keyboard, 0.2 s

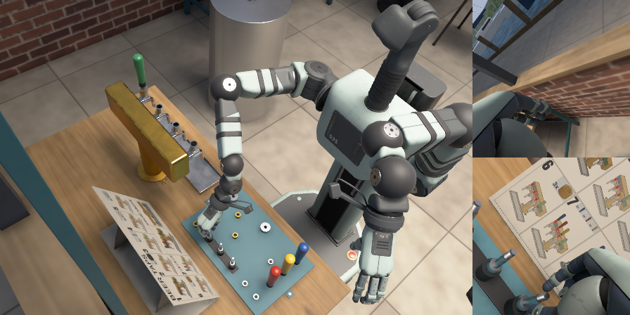R -8 1167 533, 0 100 1, -70 1 -71, 10, tips 13 23 105, 13 56 105, 6 37 62, -8 34 55. L 271 695 246, -1 100 0, 8 0 100, 81, tips 13 10 103, 18 -89 104, 3 -89 105, -11 -90 102. Base. Camera 1237, 5 81 58, 100 -7 0

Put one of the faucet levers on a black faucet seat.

R> f16
